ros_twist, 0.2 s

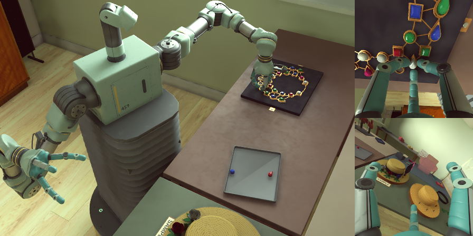R 314 -383 293, 90 43 -7, 43 -90 5, 142, tips 0 -82 147, 71 41 147, -71 41 147. L 208 610 35, 0 -1 -100, 83 -56 1, 19, tips 0 16 146, 16 -9 146, -15 -9 146. Base. Camera 1154 -557 1222, -60 43 -68, 62 78 -6

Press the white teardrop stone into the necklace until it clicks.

right_twist: {linear: {x: 0.000, y: 0.000, z: 0.000}, angular: {x: 0.00, y: 0.00, z: 0.00}}
right_gripper: {position: 0.142}
right_thumb: {thumb_x: 0.000, thumb_y: 0.000, thumb_z: 0.000}
right_index: {index_x: 0.000, index_y: 0.000, index_z: 0.000}
right_middle: {middle_x: 0.000, middle_y: 0.000, middle_z: 0.000}
left_twist: {linear: {x: -0.002, y: 0.002, z: 0.037}, angular: {x: 0.00, y: 0.00, z: 0.00}}
left_gripper: {position: 0.020}
left_thumb: {thumb_x: 0.000, thumb_y: 0.005, thumb_z: 0.001}
left_index: {index_x: 0.000, index_y: 0.000, index_z: 0.000}
left_middle: {middle_x: -0.005, middle_y: 0.002, middle_z: 0.001}
cmd_vel: {linear: {x: 0.000, y: 0.000}, angular: {z: 0.00}}
